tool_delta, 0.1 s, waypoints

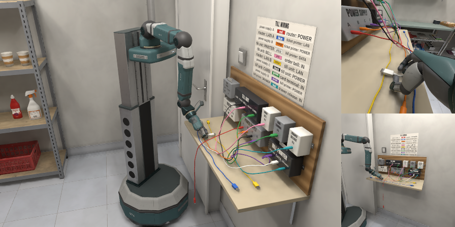R 183 782 1398, 59 80 -4, -7 0 -100, 11, tips 18 29 106, 18 65 108, 6 44 75. Base. Camera 1664, -1 41 91, 100 3 0

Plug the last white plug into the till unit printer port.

R516497511501503499499t500500501i500500500m500499500
